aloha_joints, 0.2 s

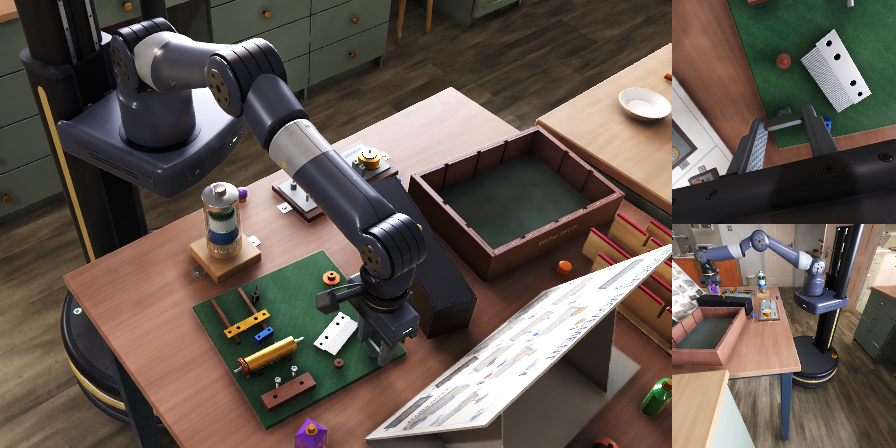R joints 21 73 24 0 83 -86, 682 -245 878, -1 0 -100, -90 43 0, 40. Torso joints 482. Base. Camera 885 -810 1745, -31 62 -72, 87 50 5
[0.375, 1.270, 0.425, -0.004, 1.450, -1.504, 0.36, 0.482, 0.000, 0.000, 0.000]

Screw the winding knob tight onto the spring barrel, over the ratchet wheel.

[0.376, 1.247, 0.418, 0.001, 1.479, -1.510, 0.28, 0.482, 0.000, 0.000, 0.000]
